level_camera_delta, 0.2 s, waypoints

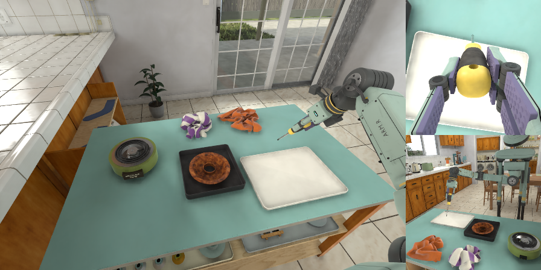R 355 398 527, -12 86 49, 92 -9 38, 31. Base. Head -22 40. Camera 642, 0 64 77, 100 0 0

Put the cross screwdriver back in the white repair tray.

R562519496504512506470 B500500500
